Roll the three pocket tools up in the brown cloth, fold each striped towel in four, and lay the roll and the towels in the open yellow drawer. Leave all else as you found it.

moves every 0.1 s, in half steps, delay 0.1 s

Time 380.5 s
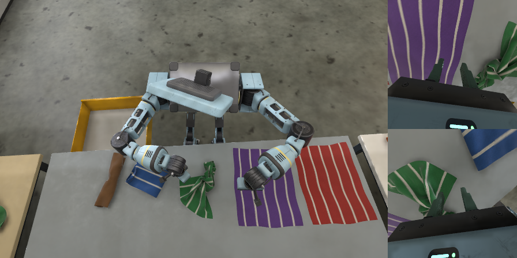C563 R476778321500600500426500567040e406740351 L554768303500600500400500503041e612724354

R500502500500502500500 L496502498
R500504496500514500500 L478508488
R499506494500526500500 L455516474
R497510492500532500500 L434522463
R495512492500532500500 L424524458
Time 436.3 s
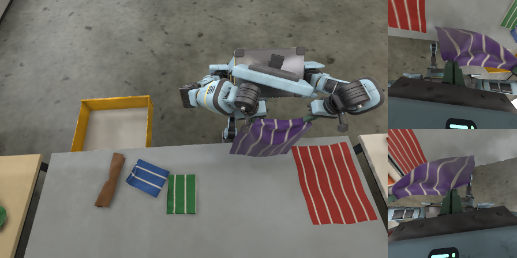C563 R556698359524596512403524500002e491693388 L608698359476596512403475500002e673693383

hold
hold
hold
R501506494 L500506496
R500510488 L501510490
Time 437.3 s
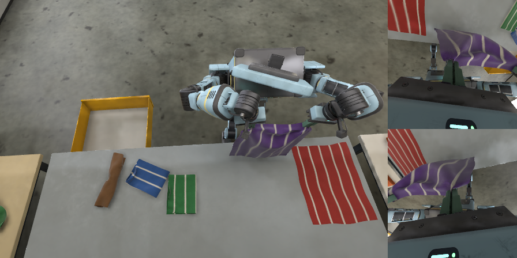C563 R556703354524596512403524500002e491696385 L608703354475596512403475499002e674696381

R499522472494502501500 L500524474493500497500
R500526469492502503500 L501526468491498496500
R500528467492502503500 L501528464492498498500
R500530462490502504500 L502530461492498498500
R500532458490502504500e501506494 L501532460491498496500
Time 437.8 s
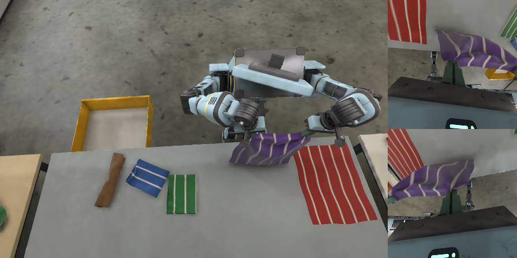C563 R556710345522597505403522500002e491699383 L608710345478597505403478500002e674700379

R498534456492502503500 L500532458491498496500
R498534456492502503500 L500534458492498498500
R499536453490502504500 L500534455492498498500e496510493
R499534453490502504500 L502536454491498496500
R500534455492502503500 L500534455491498496500
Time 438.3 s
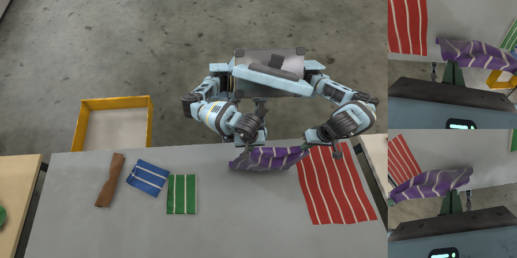C563 R556719333520598497402520500002e493702380 L608719333480598497402480500002e672703377

R500534455492502503500 L500534455491498496500
R500536455490502504500 L500534455492498498500
R498534456490502504500 L501534457492498498500
R498532456491502501500e505508492 L501532457492500498500
R498532459491502501500 L500532458492500498500
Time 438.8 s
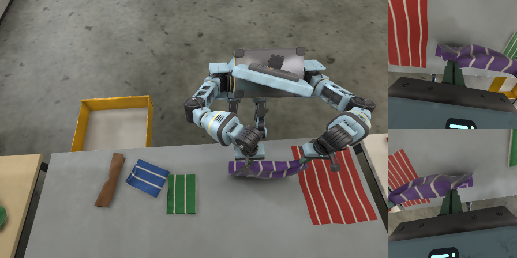C563 R556728321517598490402518500002e495706377 L608728321483598489402483500002e670707373

R498534456491502501500 L501534457492498498500
R500536455492502503500 L500536455490498499500
R499536453494502501500 L499536453493498500500
R499536453491500501500 L499536453493498500500
R497538454491502501500 L500536455493500500500e489512493
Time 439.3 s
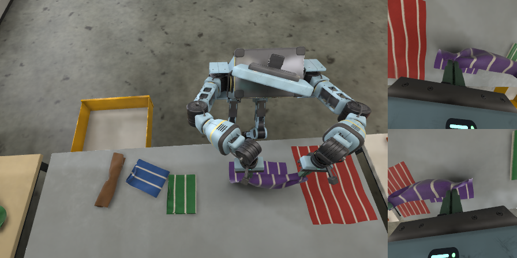C563 R556738309516597482401517500002e498711373 L608738309484597482401483500002e667713370

R498534456491502501500 L501536457492500498500
R500532458491502501500 L501532457490498499500
R500532458491502501500 L502532458491498501500
R499532461494502501500 L502530461493498500500
R499526465494500501500e513508494 L501526464492498498500
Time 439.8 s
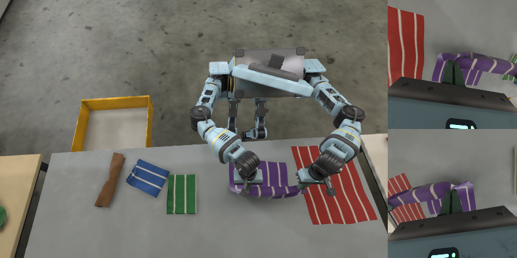C563 R556747297515596475401516500002e501716370 L608747297484596475401484500002e664717368

R498522471491500501500 L500524469492500498500
R498518475491502501500 L500520474493500500500
R499512484 L500510486
hold
hold
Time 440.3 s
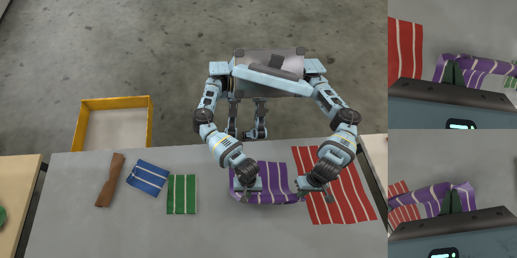C563 R556751292515594471401516500002e503717369 L608751292485594471401484500002e662719367

hold
hold
hold
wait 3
R500514519509498504500 L499514517510500496500
R500528538519498507500 L499528536519502493500
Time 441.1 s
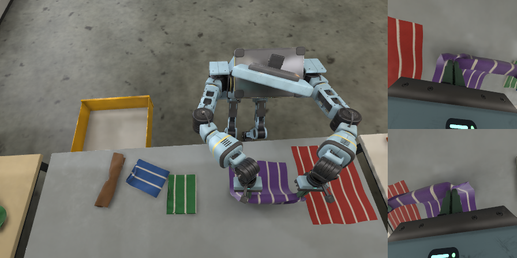C563 R556752293514595473401515500002e503718369 L608752294486595473401485500002e662719367

R498536546521498508500 L498536546521502492500
R499538548519498507500 L500536549518502491500
R500540549516498507500 L500538549514502491500e517504501
R501540551511498507500 L500540549512502493500
R503542550509500506500e475508506 L499542550510500494500
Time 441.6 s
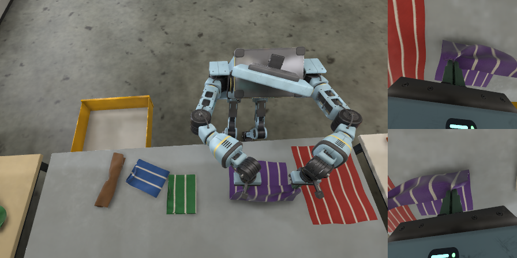C563 R556762306507599488400508500002e499721369 L608762306493599488400493500002e665722367

R502546548509500506500e478504507 L499546550508500495500
R502546548509500506500 L499546548507500493500
R499544548509500506500 L501544547507500493500
R500542545509498506500 L498540546508500495500
R500538542509498506500 L500538542508500495500
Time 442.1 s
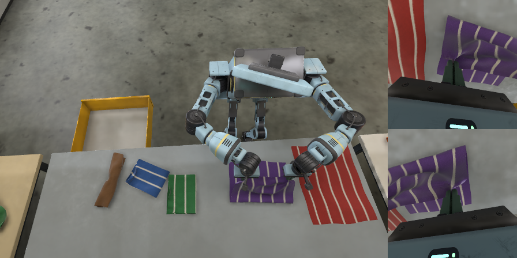C563 R555774319502600495400502500002e493724371 L608774319499600495400499500002e671726367

R502532537507500507500 L502532537509500492500
R500526531507500507500 L500526531507500493500
R499516517 L499516517
L500506504502500499500
hold
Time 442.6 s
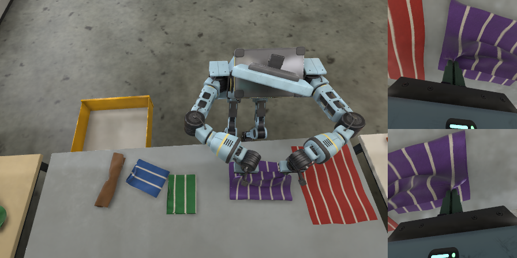C563 R555780326497600500400497500002e493726371 L608780326503600500400503499002e672728367

hold
hold
hold
R502498499
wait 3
R499514517501502506500 L498514515500502493500
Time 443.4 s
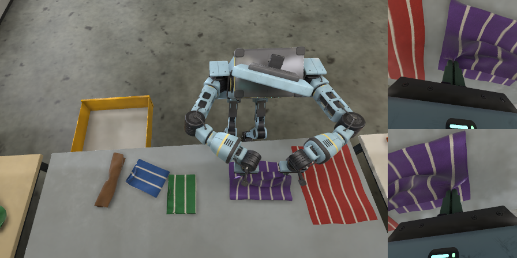C563 R556779325497600500400497500002e493725370 L608780326503600500400503500002e672728367

R498528534502502511500 L495528529500502488500
R496540547501502513500e495498503 L494540539501502487500e495502496
R497544552501502513500e498500501 L494544544501502487500
R498544553501502513500 L494544544499502487500
R498542549501502513500 L495540541500502488500
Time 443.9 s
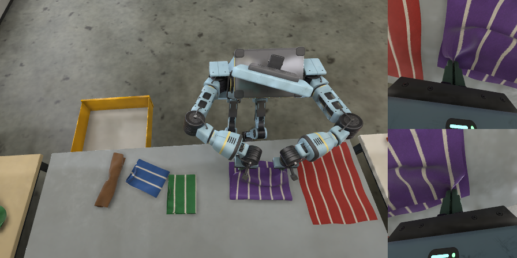C563 R555790337486599500401486502002e492726371 L607790336514599499401514501002e670730366

R498532534501502509500 L496530531501502490500
R498524523500500504500 L498524520
R497518514500500500500 L500518512500500500500
R498514508500500496500 L501514509500500504500
R500512507500500493500 L500512507500500507500
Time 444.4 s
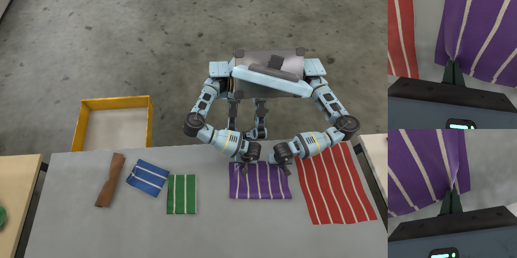C563 R554796343483599500401483502002e491729371 L606796341517598500402517502002e670733366

R500510504500500493500 L500508504500500507500
R499510503500500493500 L502508503501500509500
R501508502499500491500 L501508502501500509500
R500508500500500488500 L498508501500500512500
R500506500499500487500 L498506501500500514500e520504506
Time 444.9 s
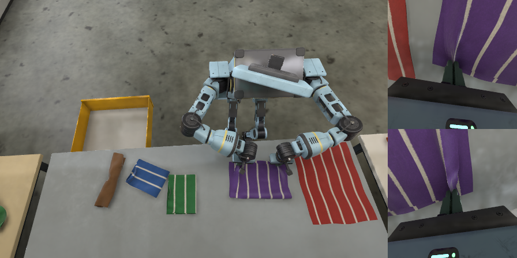C563 R554798344492600500400492502002e487732372 L606798342509600500400509502002e674736367

R500504500499500487500 L500506500500500514500
R500502500500500488510 L502504499500500512510
R496504500500500493507 L504504500501500506507
R493502500501500497512 L507502500501500502515
R491502501 L510502501
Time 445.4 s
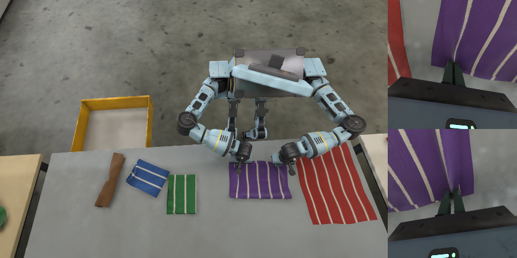C563 R553799344500600500400500502016e482733374 L607799342500600500400500502002e679736368

R491502501500500500508 L510502501500500500522
R490502499 L510502501
R488502500500500500508 L510502501500500500511
R488502500 L512504500
R490502499501500502507 L509504499500500500507
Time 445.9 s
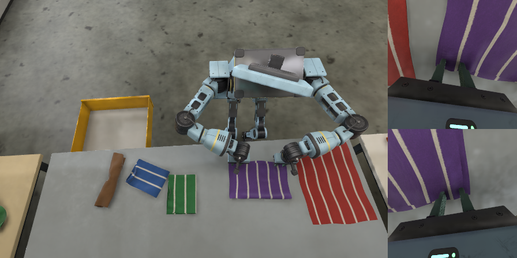C563 R551799344501600500400501502032e480733376 L610799342500600500400500502032e682737369

R490502499 L509502499
R493500500 L507500500
R494488499 L507490500
R497476499500500500503 L506478499502500499503
R497466499 L503468498
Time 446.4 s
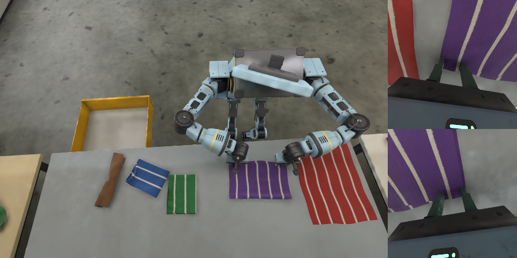C563 R549797344500600500400500502042e479733377 L611797342500600500400500502042e683736370

R497466499 L502468499
R499478498 L502480499
hold
hold
L500500500
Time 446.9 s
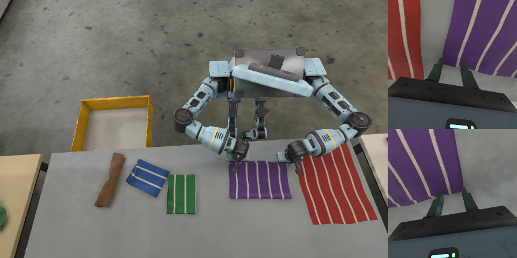C563 R549792344500600500400500502042e478731377 L612792342500600500400500502042e683734370

R499498498500500500503 L503496501
R497492483e504488500 L519484504498500501500
R496486467 L539468509499498503500
R496480453500498500500 L557456512500498504500
R497478446500498500505 L567450512e560476540
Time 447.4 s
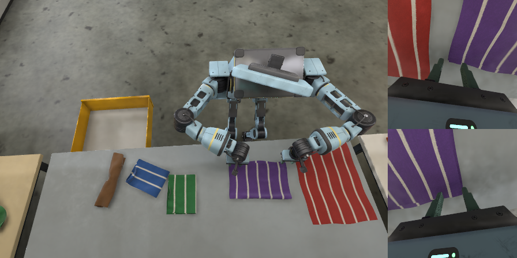C563 R548789338500600500400500502045e480729376 L619786343498600500400498501042e691732374

R494476442 L570446513499498503500
R493474443499498498503 L568446514502498503500
R493476450 L561452514502498503500
R496484460498498501500 L549462510
R497492476 L527478505
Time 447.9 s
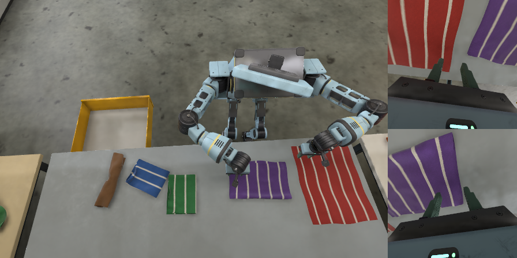C563 R547783324500600500400500500053e486728373 L636773347495600500400495500042e705727385

L508494502500500500500
hold
hold
R499512498501502497500 L519494507
R498528497 L538488516
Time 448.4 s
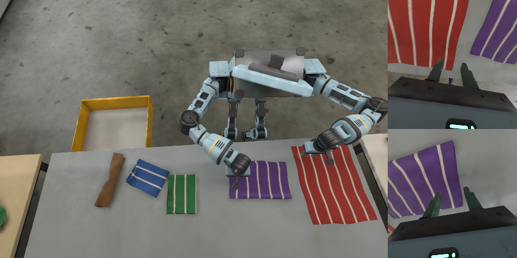C563 R547784322501600500400501500053e486729373 L639772347496600500400496500042e707727387

R497544495501502497500e497516499 L557480523e543494546
R497550495 L569478527
R498546497499502498500 L567480524
R499536498 L557486519
R499528498 L549488514
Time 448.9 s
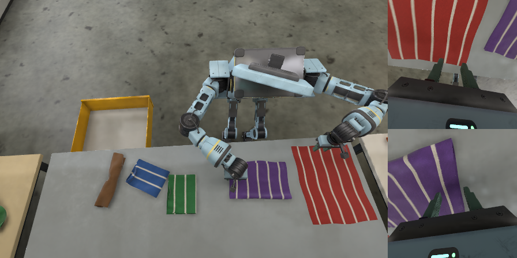C563 R546795321503600500400503502053e486734372 L655767353495600499400495500042e718728400

R500524500 L545490512
R500520500 L539492509
R500514500500500500497 L532492506
R500508500 L521496503
R500504500499500498495 L510498501
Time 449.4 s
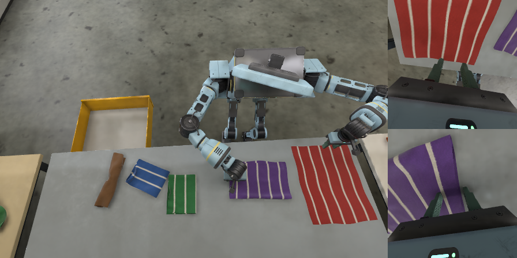C563 R546799321503600500400503502050e486736372 L664765356495600499400495500042e722729406

R502504499
R502504499502500499492 L500500500
R504504500502500499500
R504504500499500498495 L500500500501500502500
R507504500499500498500
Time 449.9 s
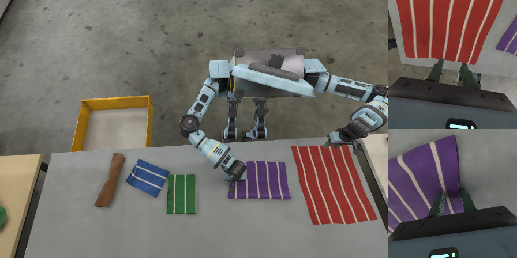C563 R547799321505600500400505502032e485737372 L665765356495600500400495500042e722730406

R507504500502500499494
R510504501501500497500
R507504500501500497494
R510504501
R510504501500500500495
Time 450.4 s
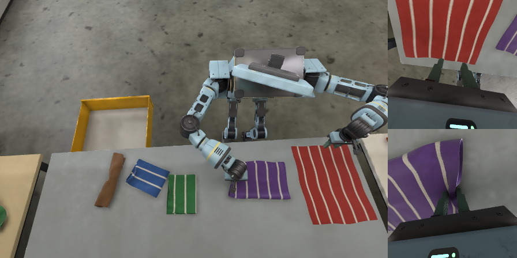C563 R549799321506600500400506502020e486737372 L665765356495600500400495500042e722730407

R510504501499500498500
R507504500501500497494
R507504500
R507504500502500499494
R507504500
